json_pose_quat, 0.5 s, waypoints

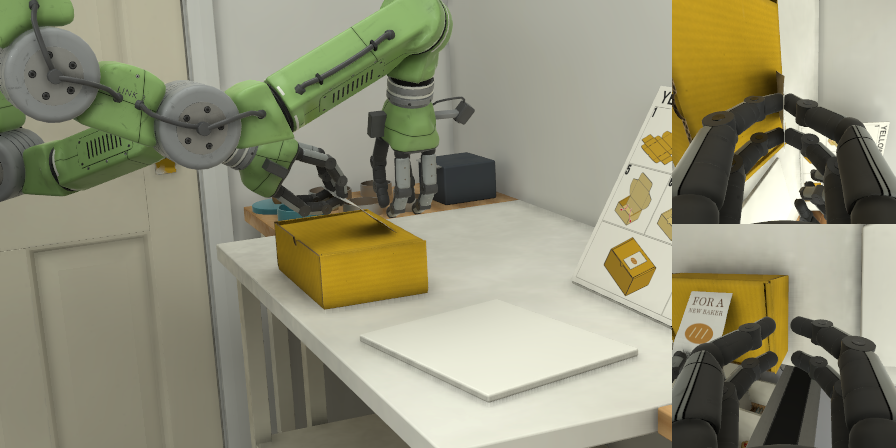R 553 -90 147, 0 31 -95, 0 -95 -31, 13, tips 19 -14 147, 18 14 147, -18 14 147, -18 -14 147. L 501 46 142, 84 14 -52, 54 -10 84, 0, tips 18 5 145, 18 -6 145, -18 -4 145, -18 6 145. Base. Camera 8 -1455 467, 31 92 -23, 94 -33 -7
{"right": {"position": [0.553, -0.090, 0.147], "rotation": [0.159, -0.987, -0.002, 0.001], "gripper": 0.013, "thumb": [0.019, -0.014, 0.147], "index": [0.018, 0.014, 0.147], "middle": [-0.018, 0.014, 0.147], "ring": [-0.018, -0.014, 0.147]}, "left": {"position": [0.501, 0.046, 0.142], "rotation": [0.282, 0.624, 0.610, 0.399], "gripper": 0.000, "thumb": [0.018, 0.005, 0.145], "index": [0.018, -0.006, 0.145], "middle": [-0.018, -0.004, 0.145], "ring": [-0.018, 0.006, 0.145]}, "base": [0.000, 0.000, 0.000]}

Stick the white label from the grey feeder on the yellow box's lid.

{"right": {"position": [0.557, -0.089, 0.131], "rotation": [0.158, -0.987, -0.011, 0.004], "index": [0.018, 0.015, 0.147], "middle": [-0.018, 0.015, 0.147], "ring": [-0.018, -0.015, 0.147]}, "left": {"position": [0.487, 0.047, 0.114], "rotation": [0.245, 0.643, 0.627, 0.364], "thumb": [0.018, -0.012, 0.136], "index": [0.018, 0.013, 0.135], "middle": [-0.018, 0.011, 0.138], "ring": [-0.018, -0.015, 0.133]}}
